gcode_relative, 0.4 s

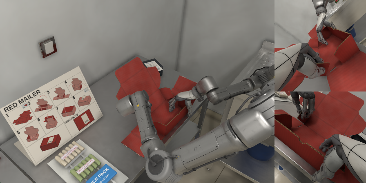R 503 -75 20, -4 16 -99, 98 17 -1, 84, tips 10 0 134, 25 102 136, 8 98 134, -11 94 131. L 612 104 58, 12 -18 -98, 3 98 -17, 0, tips 17 -41 134, 25 -55 134, 6 -56 135, -11 -57 131. Base. Camera 68 854 1001, 48 -60 -64, -78 -62 1

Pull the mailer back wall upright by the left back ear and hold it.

T1 G91 G1 X0.0 Y0.0 Z0.0 A0.0 B0.0 C0.0 S83.5
T2 G91 G1 X-12.3 Y0.4 Z-8.7 A-0.8 B-15.6 C0.1 S0.2
